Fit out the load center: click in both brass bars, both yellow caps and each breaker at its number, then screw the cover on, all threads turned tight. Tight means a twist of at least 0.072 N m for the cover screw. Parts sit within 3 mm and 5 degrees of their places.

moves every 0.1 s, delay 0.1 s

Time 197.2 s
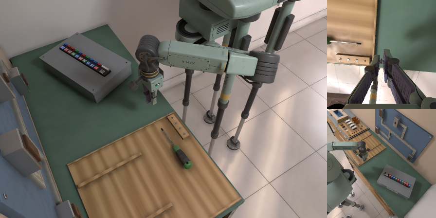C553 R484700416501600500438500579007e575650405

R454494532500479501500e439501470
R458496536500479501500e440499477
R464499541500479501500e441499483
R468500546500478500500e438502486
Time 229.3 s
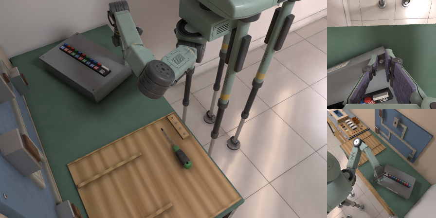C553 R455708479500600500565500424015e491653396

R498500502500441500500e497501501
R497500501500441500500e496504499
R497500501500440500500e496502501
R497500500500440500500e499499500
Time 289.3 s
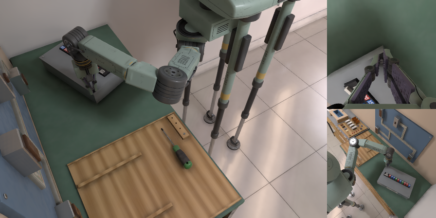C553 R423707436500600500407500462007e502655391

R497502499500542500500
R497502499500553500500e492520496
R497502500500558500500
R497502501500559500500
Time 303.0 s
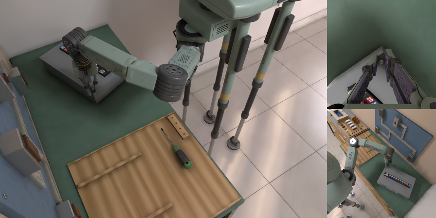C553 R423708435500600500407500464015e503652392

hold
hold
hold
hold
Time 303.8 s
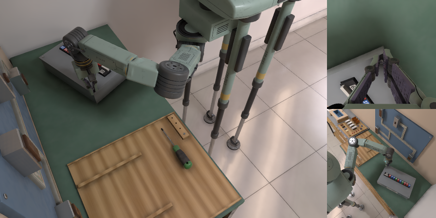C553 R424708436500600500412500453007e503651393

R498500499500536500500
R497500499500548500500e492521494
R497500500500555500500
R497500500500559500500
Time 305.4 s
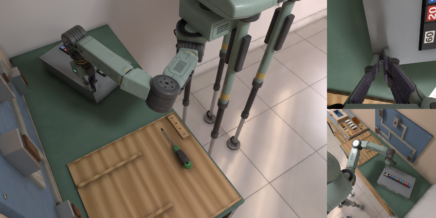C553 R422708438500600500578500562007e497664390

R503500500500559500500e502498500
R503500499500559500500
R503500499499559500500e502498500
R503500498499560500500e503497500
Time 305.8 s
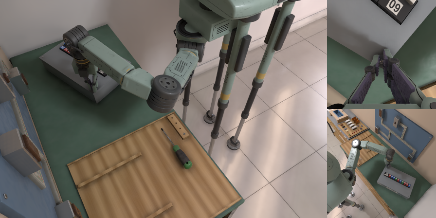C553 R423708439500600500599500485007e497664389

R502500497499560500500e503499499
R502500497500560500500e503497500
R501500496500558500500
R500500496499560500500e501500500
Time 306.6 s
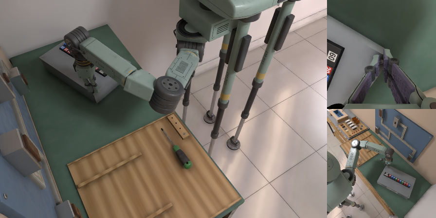C553 R424708437500600500477500403007e499665389

hold
hold
R500500499500500500510
R500500499500500500507
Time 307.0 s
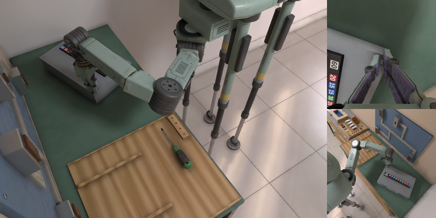C553 R424708436500600500469500405007e499665389

hold
hold
R500500501500497500500
R500500501500486500500
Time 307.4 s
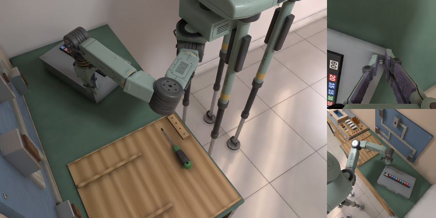C553 R424708436500600500469500405014e499665389

R500499502500472500500
R500499503500457500500
R500499503500447500500
R499500503500441500500
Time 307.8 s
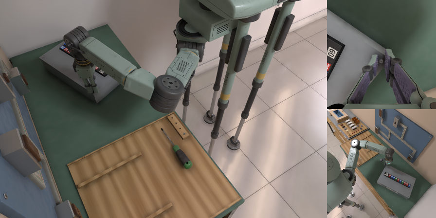C553 R424708437500600500504500400014e500662389

R498500503500442500500e505476507
R498500502500442500500e500489504
R498499502500440500500e499494503
R497500501500440500500e496504500
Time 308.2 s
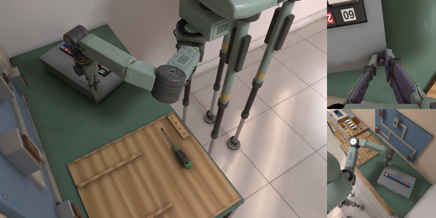C553 R424708438500600500576500435014e501654392

R497500501500441500500
R497500500500441500500e497500501
R497500499500440500500e498499501
R496500499500441501500e497504499
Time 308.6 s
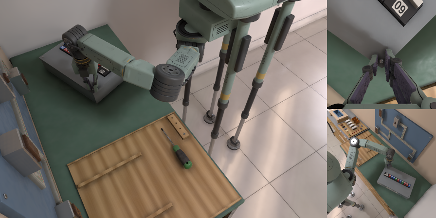C553 R423708438500600500597500524014e500654392

R497500498500440500500e499501500
R498500498500441500500e499503499
R499500497500441500500e500501500
R499500497500441500500e501497501
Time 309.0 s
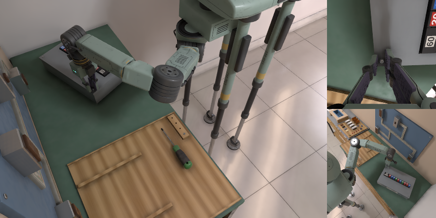C553 R421708438500600500556500583014e499655392

R500500497500441500500e501500500
R501500497500441500500
R501500497500440500500e502501499
R501500497499441500500e502499499
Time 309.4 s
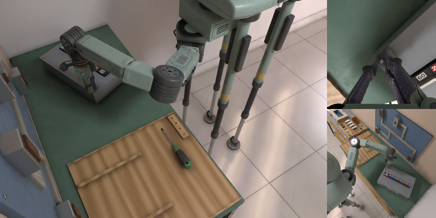C553 R421708437500600500476500597014e500654392

R501501498500442500500e501506497
R503500498500441500500e504499499
R504500499500441500500e503504498
R503500499500440500500e503498500
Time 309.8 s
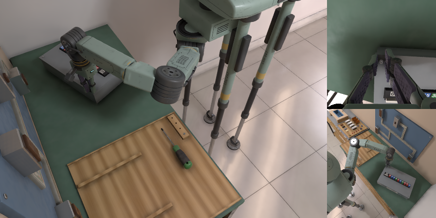C553 R422708435500600500412500548014e501655392

R502500500500442500500e502500499
R503500500500450500500e501501499
R502500501500461500485
R501501500500477500500
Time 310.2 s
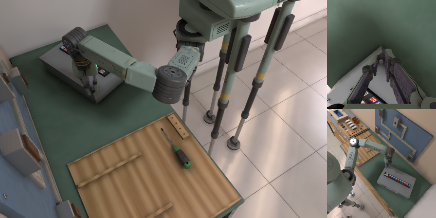C553 R423708435500600500406500465014e502655391

hold
hold
hold
R500500500500500500500
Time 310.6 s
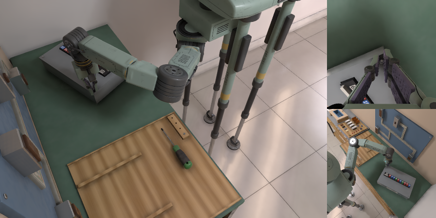C553 R424708436500600500412500453008e502654391

hold
hold
R499499500500502500500
R499499499500514500500
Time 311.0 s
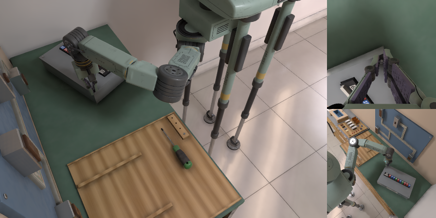C553 R424708436500600500412500452007e502654391

R498499499500528500500
R497499499500543500500e492518496
R497500500500553500500
R497499500500558500500
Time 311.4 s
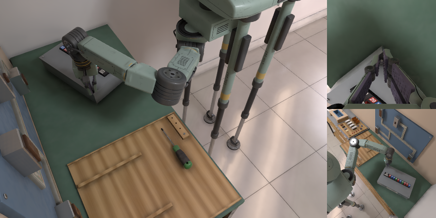C553 R423708435500600500401500486007e501657390

R497499501500559500500
R497500501500559500500e496504500
R498500502500560500500
R498499502500560500500e496504500
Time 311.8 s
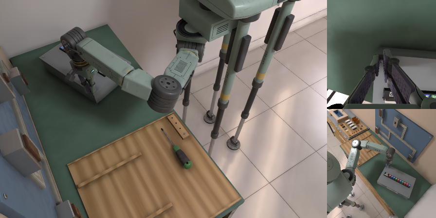C553 R422708436500600500422500563007e498663390

R499499503500559500500e498499501
R500499503500560500500
R500500503500559500500e501495501
R501500502500559500500
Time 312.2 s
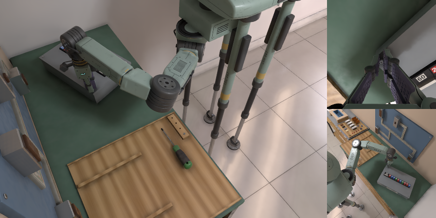C553 R421708437500600500495500600007e496664390

R502500502500558500500e499502500
R502500502500560499500e501498500
R503500501500560499500
R503500501500560500500e502499500
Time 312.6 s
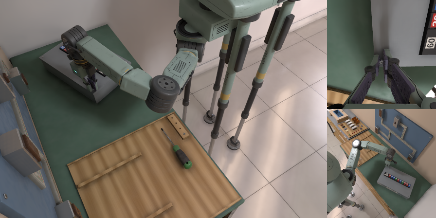C553 R422708438500600500571500571007e496664390

R503500500500558500500e502499500
R503500499500558500500e503500499
R503500499500558500500e504498499
R503500498499559500500
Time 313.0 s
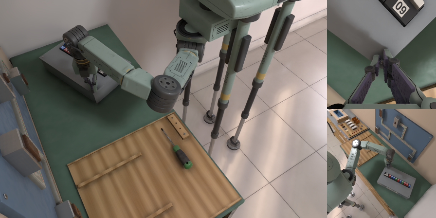C553 R423708439500600500599500484007e498664389

R502500497499560500500e503497500
R502500497499560500500e502498500
R501500497500559500500e503497500
R501500496500558500500e503500499
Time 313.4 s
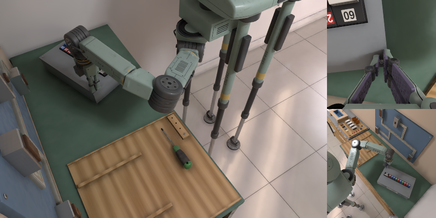C553 R424708438500600500562500422007e499664389

R500500496500557500500e500504499
R499500497499549500500e497511498
R499500497499538500500
R499500498500522500500
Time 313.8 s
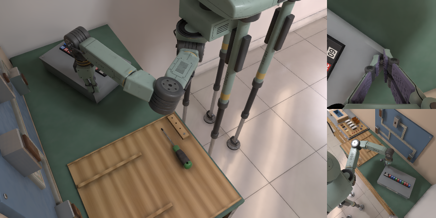C553 R425708437500600500489500401007e499666389

R499500499500509500500
hold
hold
R499500500500499501510
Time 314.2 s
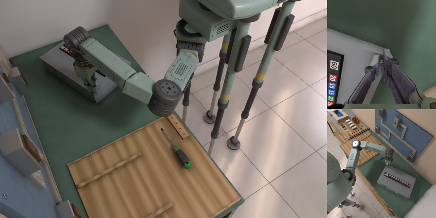C553 R424708436500600500469500405007e498668388

R499500500500499501507
R500500500
hold
R500500500500498500500
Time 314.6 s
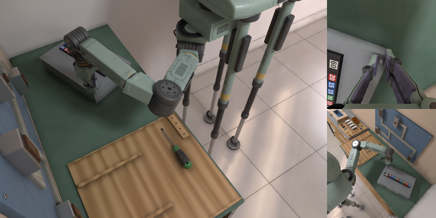C553 R424708436500600500470500405014e498668388

R500500501500486500500
R500500502500472500500
R501500502500457500500
R500500502500447500500
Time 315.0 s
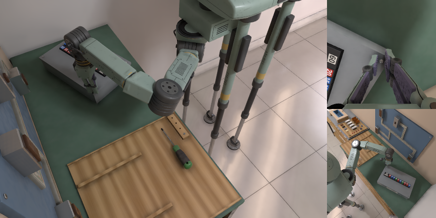C553 R424708437500600500488500401014e499666389

R499500503500442500500
R498500503500442500500
R498500502500440500500e504476507
R498500502501440500500e502485505
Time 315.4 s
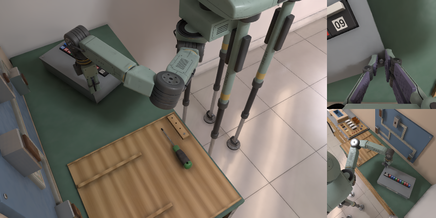C553 R424708438500600499561500421014e500659390

R497500501500441500500e499495502
R497501501500441500500e498497502
R497500500500441500500e498499501
R497500499500442501500e499500500
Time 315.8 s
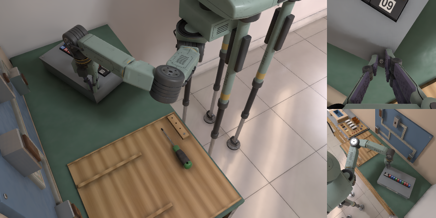C553 R423708439500600500600500494014e500654392

R496500498500442501500e498503499
R497500498500441500500e499500500
R498500498500440500500e498504499
R499500497500441500500
